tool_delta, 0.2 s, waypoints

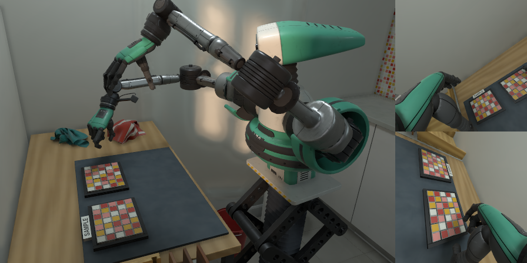R -338 538 1105, 0 100 2, -34 2 -94, 34, tips 15 13 110, 15 81 111, 6 43 74, -10 41 64, -21 39 59. L -175 241 854, 0 100 0, 92 0 38, 96, tips 15 12 123, 21 -106 124, 4 -106 125, -13 -107 122, -28 -104 102. Base. Camera 648, 1 39 92, 100 -2 0

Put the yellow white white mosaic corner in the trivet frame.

R492478479500500527501t500500501i500500500m500500500r500500501l500500501 L500500500 B500500500
